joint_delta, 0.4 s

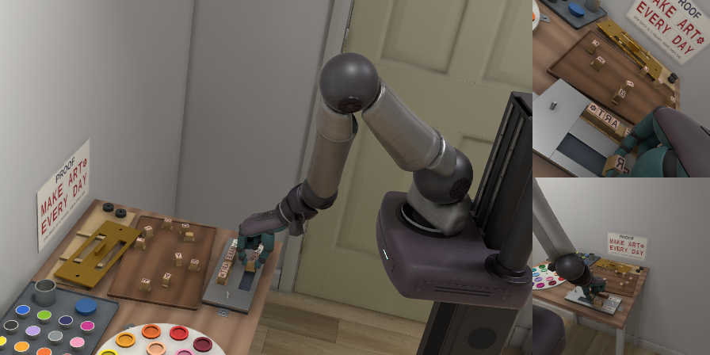R joints -26 52 -36 138 -20 -43 43, 404 -50 42, 0 0 -100, 98 -21 0, 5, tips 15 33 125, 15 61 126, 7 45 65, -10 42 57, -22 42 52. Torso joints 727. Base. Camera 533 1216 1005, -9 -86 -51, -99 2 14

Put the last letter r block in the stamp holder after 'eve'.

R485515500501533495496495t501508498i501492498m500500500r500500500l500500500 B500500500
